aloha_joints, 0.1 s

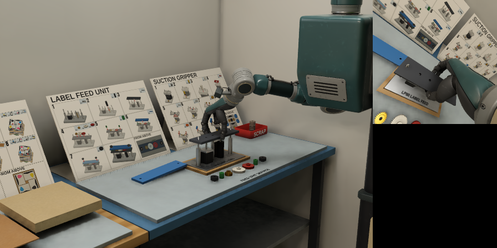R joints 38 36 -52 109 22 -80 54, 546 -92 116, 0 2 -100, 100 -1 0, 51, tips 15 12 124, 24 78 126, 7 78 125, -10 43 56, -22 41 51. Torso joints 769. Base. Camera -529 1175 597, 67 -70 -26, -72 -69 0
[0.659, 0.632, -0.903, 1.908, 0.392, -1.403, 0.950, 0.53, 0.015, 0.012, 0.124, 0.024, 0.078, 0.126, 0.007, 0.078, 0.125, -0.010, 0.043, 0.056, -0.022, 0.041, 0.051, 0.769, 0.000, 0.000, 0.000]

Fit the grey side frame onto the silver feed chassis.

[0.650, 0.631, -0.905, 1.898, 0.384, -1.389, 0.950, 0.37, 0.016, 0.034, 0.121, 0.023, 0.067, 0.124, 0.006, 0.069, 0.123, -0.011, 0.042, 0.057, -0.021, 0.041, 0.051, 0.769, 0.000, 0.000, 0.000]
